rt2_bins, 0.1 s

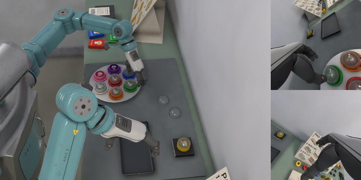R 541 -171 1231, 0 0 -100, 100 0 0, 96, tips 15 -12 123, 21 106 124, 4 106 125. L 516 345 941, 0 1 -100, -64 77 1, 60, tips 15 -9 124, 22 -84 125, 4 -85 125. Base. Camera 581 -563 1896, -5 66 -75, 100 6 0

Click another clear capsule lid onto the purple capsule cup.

0 128 128 128 128 128 128 0 128 128 128 128 128 128 128 128 128 144 121 127 128 128 128 94 128 128 128 128 128 128 128 128 128 128 128 128
